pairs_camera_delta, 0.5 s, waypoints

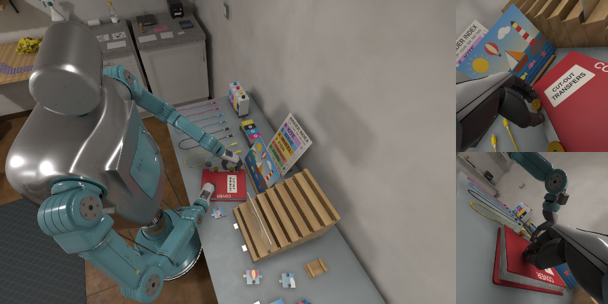R -79 185 1083, 20 13 97, 36 -93 5, 0, tips 16 47 122, 25 50 126, 6 49 125. L 17 84 1152, -1 59 80, -100 1 -1, 35, tips 15 -22 124, 24 -73 126, 6 -72 126. Base. Camera 1020, 1 -59 -80

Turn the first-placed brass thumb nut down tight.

R: position x=+0 y=+1 z=+2 rotation rx=-0.1 ry=-0.1 rz=+0.1 thumb thumb_x=+0 thumb_y=+1 thumb_z=+0 index index_x=-2 index_y=-5 index_z=-2 middle middle_x=+0 middle_y=-4 middle_z=-2 | L: position x=-2 y=+1 z=+0 rotation rx=+0.2 ry=+0.0 rz=+0.3 grip=-21 thumb thumb_x=+0 thumb_y=-11 thumb_z=+0 index index_x=+0 index_y=+8 index_z=+0 middle middle_x=+0 middle_y=+10 middle_z=+0 | base forward=+0 left=+0 turn_left=+0.0
